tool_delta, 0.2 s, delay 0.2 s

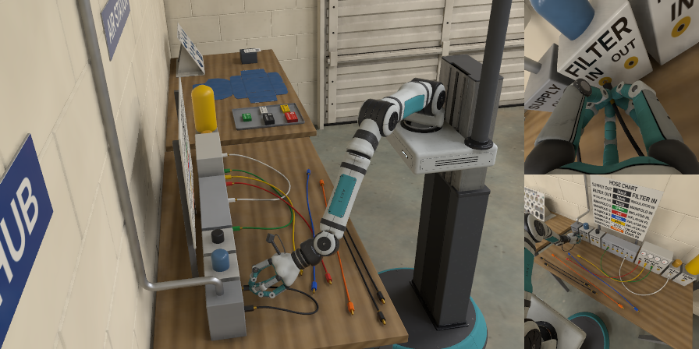R -80 1058 1205, -86 49 -12, 49 87 3, 6, tips 0 -11 140, 11 -5 142, 9 8 142, -9 8 141, -11 -5 143. Base. Camera 1118, -3 49 87, 100 5 0

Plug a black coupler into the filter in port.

R500494508500500500503t500514490i471510475m480477475r519478476l530512473 B500500500
